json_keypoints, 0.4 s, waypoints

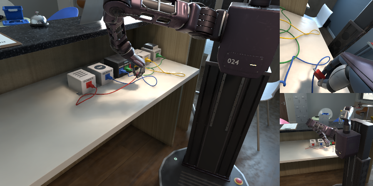R 11 -436 822, -8 -8 -99, -44 90 -3, 7, tips 14 27 105, 17 49 106, 4 43 106, -11 39 103, -23 40 92. Base. Camera 859 -68 1257, -80 -33 -51, -40 91 4
{"arm": {"points": [20.4, -426.9, 941.7, 16.7, -448.0, 822.9, 5.0, -424.1, 822.0], "thumb": [14.4, 26.9, 105.0], "index": [17.3, 48.8, 105.8], "middle": [3.7, 43.5, 106.2], "ring": [-10.7, 38.8, 102.7], "little": [-22.9, 40.2, 91.9]}, "base": [0.0, 0.0, 0.000]}

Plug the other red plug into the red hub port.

{"arm": {"points": [-29.4, -436.3, 944.5, -27.6, -444.6, 824.4, -43.2, -432.1, 825.0], "thumb": [14.0, 39.4, 101.4], "index": [17.0, 41.8, 103.4], "middle": [3.8, 37.1, 103.3], "ring": [-10.1, 38.7, 101.8], "little": [-22.8, 40.1, 91.9]}, "base": [0.1, 0.0, 0.000]}
